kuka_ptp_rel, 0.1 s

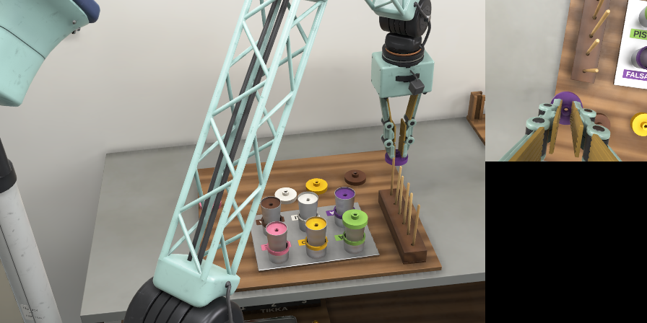R joints 20 34 99 0 46 -42, 765 -265 138, 1 -1 -100, -37 93 -1, 16. Torso joints 49. Base. Camera -603 -329 1047, 78 26 -57, 27 -96 -7

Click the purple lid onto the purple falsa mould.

PTP_REL {A1 -0.40, A2 -2.02, A3 1.46, A4 -0.01, A5 0.56, A6 0.40}
GRIP(11.9)
